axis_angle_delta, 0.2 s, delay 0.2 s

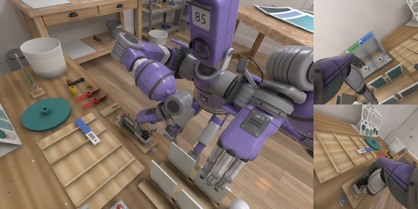R 457 -28 68, -1 0 -100, 43 -90 0, 20, tips 16 29 125, 24 63 125, 7 64 125, -10 43 56. L 499 249 299, 0 0 -100, -100 0 0, 96, tips 15 12 123, 21 -106 124, 4 -106 125, -13 -107 122. Base. Camera 741 256 632, -54 -46 -71, -69 72 7

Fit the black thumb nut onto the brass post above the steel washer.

right position: 0.0 0.0 -0.1; rotation: -0.01 -0.01 -1.00 50.6; gripper: 0.5; thumb: 0.3 1.7 -0.5; index: -0.2 -1.0 -0.3; middle: -0.1 -0.7 -0.3; ring: 0.0 0.0 0.0
left position: 0.0 0.0 0.0
base: 0.0 0.0 0.0
